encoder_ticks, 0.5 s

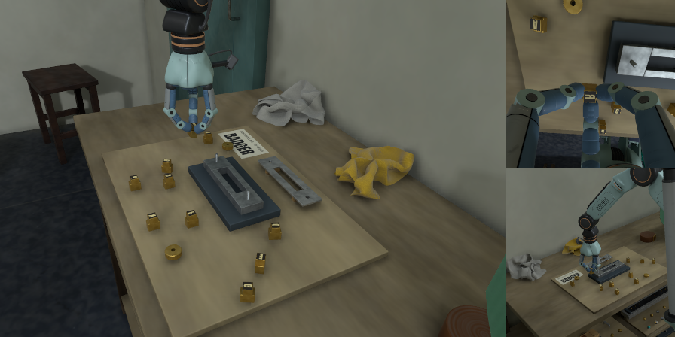R joints -33 32 100 -7 41 143, 415 277 105, 1 0 -100, -26 -97 -1, 10, tips 0 -16 145, 11 8 145, -8 5 143. Torso joints 260. Base. Camera 298 -417 449, 29 79 -53, 95 -31 5
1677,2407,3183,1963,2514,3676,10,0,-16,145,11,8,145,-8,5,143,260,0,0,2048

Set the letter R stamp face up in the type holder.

1761,2398,3189,1983,2511,2931,0,0,-9,142,3,-1,140,-4,2,140,260,0,0,2048
